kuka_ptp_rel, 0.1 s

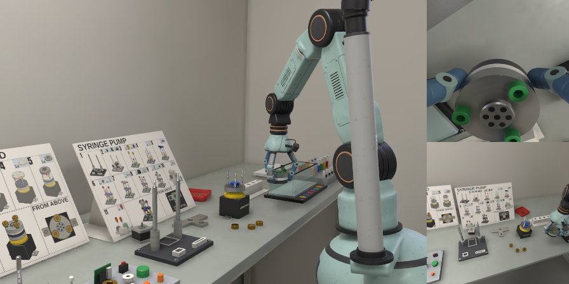R joints 35 7 122 5 45 -68, 307 -214 1022, 0 -1 -100, 86 51 0, 64, tips 0 -40 146, 35 20 146, -35 20 146. Torso joints 290. Base. Camera -259 1156 1340, 51 -85 -13, -86 -52 1

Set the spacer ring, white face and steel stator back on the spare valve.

PTP_REL {A1 -1.25, A2 -1.46, A3 -1.65, A4 -0.36, A5 2.94, A6 1.43}
GRIP(49.2)
